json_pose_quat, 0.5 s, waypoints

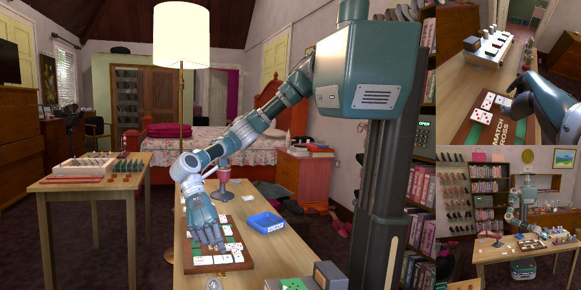R 381 106 861, -41 -2 -91, -9 100 2, 20, tips 15 23 125, 15 71 126, 6 44 73, -10 42 64, -22 39 59. Base. Camera 411 699 1217, -2 -99 -17, -100 2 3
{"arm": {"position": [0.381, 0.106, 0.861], "rotation": [0.211, 0.047, -0.976, 0.001], "gripper": 0.020, "thumb": [0.015, 0.023, 0.125], "index": [0.015, 0.071, 0.126], "middle": [0.006, 0.044, 0.073], "ring": [-0.010, 0.042, 0.064], "little": [-0.022, 0.039, 0.059]}, "base": [0.000, 0.000, 0.000]}

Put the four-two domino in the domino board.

{"arm": {"position": [0.402, 0.046, 0.889], "rotation": [0.204, -0.229, -0.950, -0.055], "gripper": 0.021, "thumb": [0.015, 0.022, 0.125], "index": [0.015, 0.072, 0.126], "middle": [0.006, 0.044, 0.075], "ring": [-0.010, 0.041, 0.065], "little": [-0.021, 0.039, 0.059]}}
